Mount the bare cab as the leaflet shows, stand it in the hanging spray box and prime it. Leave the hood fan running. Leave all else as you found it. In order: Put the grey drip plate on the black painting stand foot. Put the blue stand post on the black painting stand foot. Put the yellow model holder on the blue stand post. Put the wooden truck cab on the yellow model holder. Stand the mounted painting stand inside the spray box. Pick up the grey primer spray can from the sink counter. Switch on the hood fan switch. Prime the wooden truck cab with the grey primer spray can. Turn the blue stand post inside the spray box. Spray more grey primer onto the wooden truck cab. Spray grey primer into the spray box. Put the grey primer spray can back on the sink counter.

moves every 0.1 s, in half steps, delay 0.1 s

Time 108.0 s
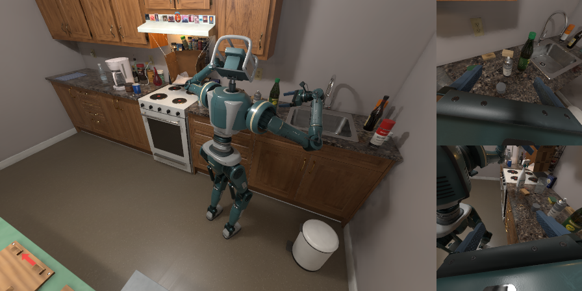C536 R605618542423536553543467584110e630648458 L535598624574544550551511415110e442623620

hold
B500499497
B499497490
B499494479
B498490469
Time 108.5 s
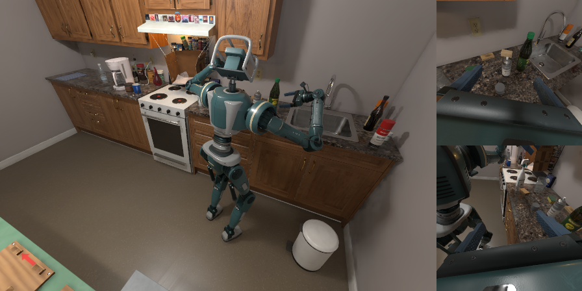C536 R606619540425536555545467583110e630648456 L537598623575544549549511414110e444623620

B497487459
B496484450
B496481441
B495479434
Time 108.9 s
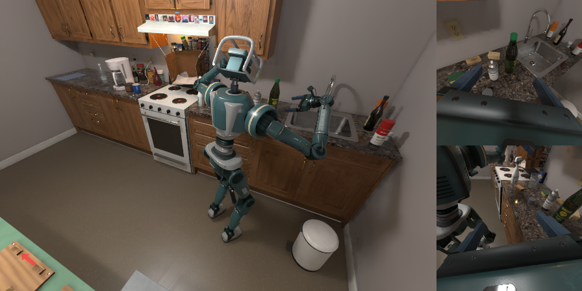C536 R612618522432536564555467577110e626648438 L555598614581544539538511408110e460623622

B495478429
B494477423
B494476420
B493475419
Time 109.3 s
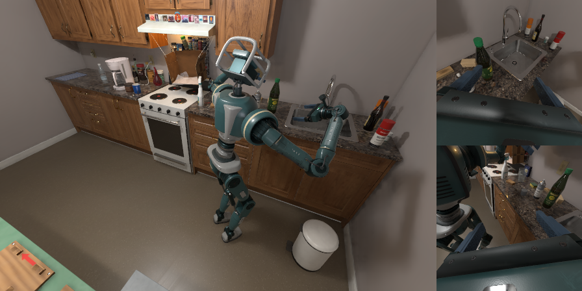C536 R618619491448536577570467563110e615648407 L583598593587544521517511402110e490623622

B493474418
B493475420
B494476423
B495477426
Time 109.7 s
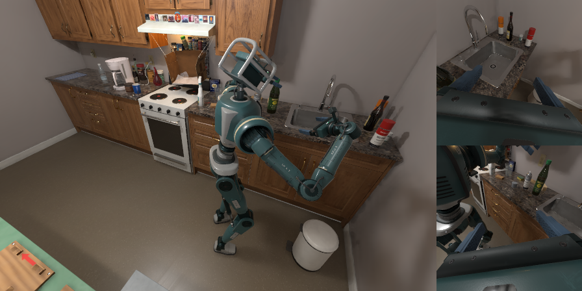C536 R617619456468536588583467544110e593648376 L606598564590544499493512401110e524623614

B495479430
B495481437
B496483445
B497485453
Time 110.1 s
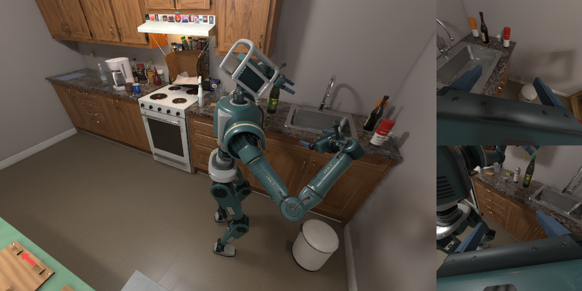C536 R609619428486536592590467527110e569648354 L621598536588544481474512404110e550623601

B497488462
B498491472
B499495482
B500498492
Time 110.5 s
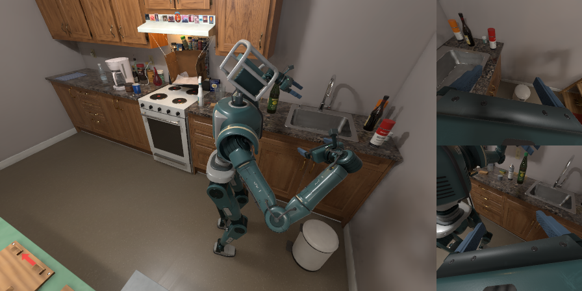C536 R603618414495536593593467517110e553648343 L625598520585544472464512407110e564623591

B501498494
B503496487
B506493475
B509491463
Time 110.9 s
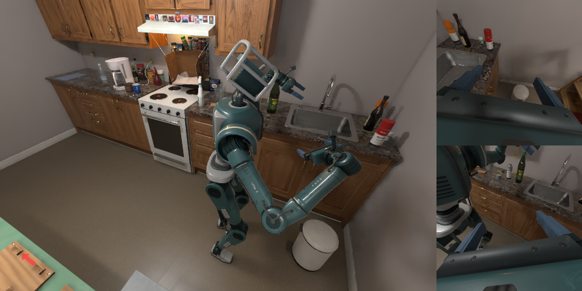C536 R602618411498536593593467514110e550648341 L628598516584544469461511409110e568623588

B510488454
B512486445
B513483438
B515482432
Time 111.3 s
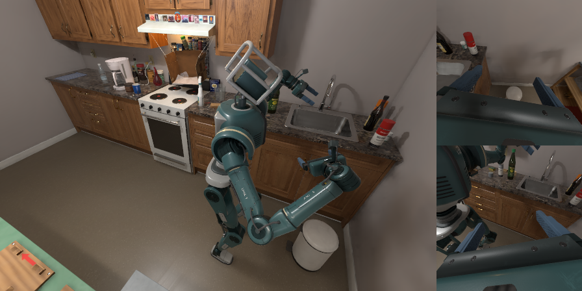C536 R597618393512536592594467501110e537648332 L638598493579544458448511415110e587623575

B516480427
B517479423
B517479420
B517478418
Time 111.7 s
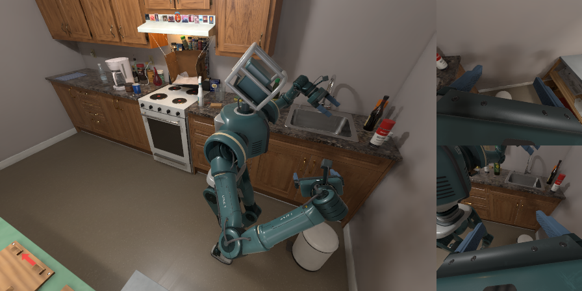C536 R584618367532536588592467480110e513648321 L646598455568544441431511429110e614623548

B517478419
B517479422
B516480425
B515481429
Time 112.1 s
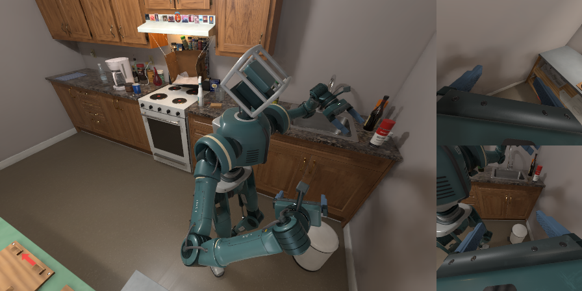C536 R564619343552536578585467459110e484648315 L645598414552544427416512447110e636623511

B514483434
B512485442
B511487451
B509490460
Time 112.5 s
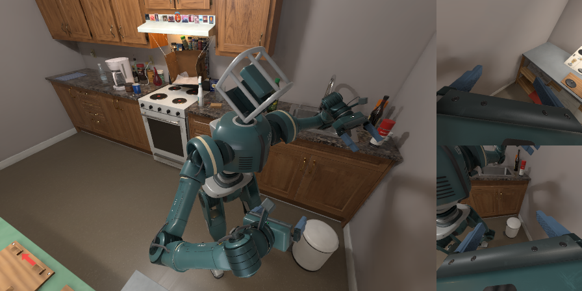C536 R545619328565536567576467444110e460648316 L638598383537544419408512464110e648623479

B507493470
B504495480
B502497490
B502499494
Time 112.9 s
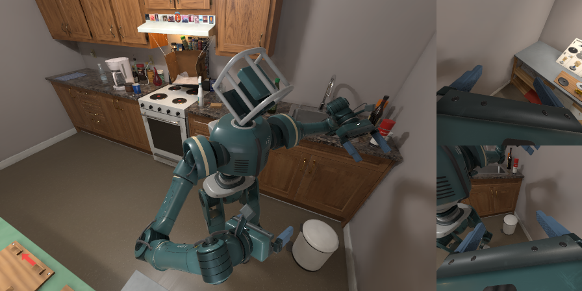C536 R536619322571536561571467438110e448648318 L633598370531544416405512471110e651623461

B504501488
B507501477
B511501466
B515500457
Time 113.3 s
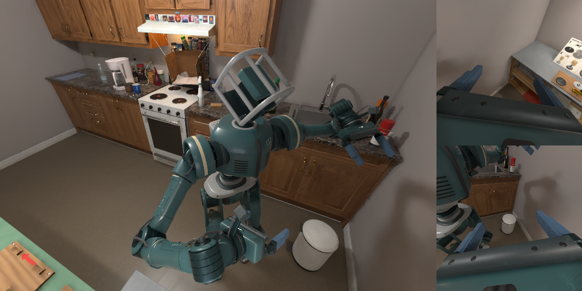C536 R533618321573536558568467434110e445648320 L632598364527544414404511476110e653623455

B517500448
B519500440
B522501433
B524501428
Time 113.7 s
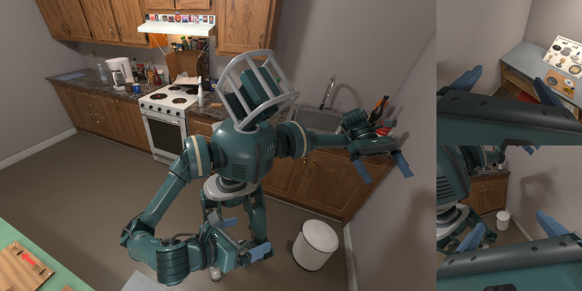C536 R520618313582536545556467424110e434648326 L624598340513544411401511492110e660623429

B525500424
B525500421
B526500418
B526500419
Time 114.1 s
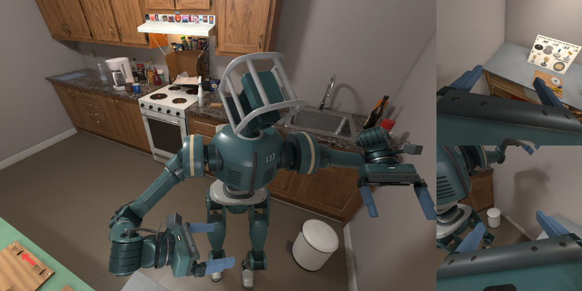C536 R497618306591536522535467412110e416648342 L605598305489544411402512518110e662623377

B525500421
B524500423
B523500427
B522500433
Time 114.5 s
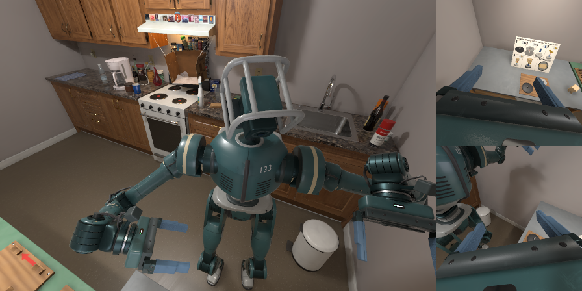C536 R478619305593536504516467407110e408648355 L584598282471544415408511537110e656623346

B520500439
B517501447
B514501456
B511501465
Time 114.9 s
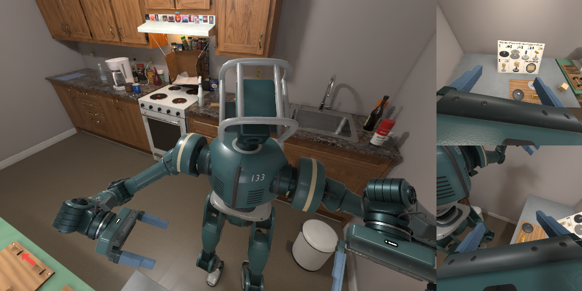C536 R462619307592536488500467406110e401648369 L562598266457544421416512552110e644623315

B508500475
B505500485
hold
hold
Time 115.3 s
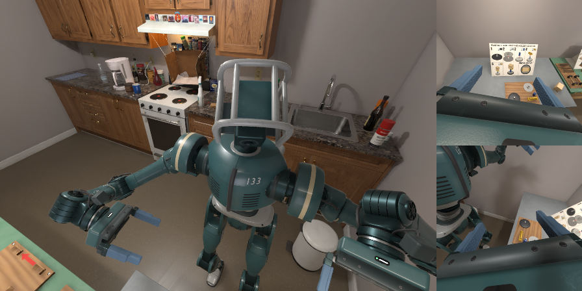C536 R456619308591536481494467406110e399648375 L553598261452544424419512558110e637623302

hold
hold
hold
R500504500 L500504500
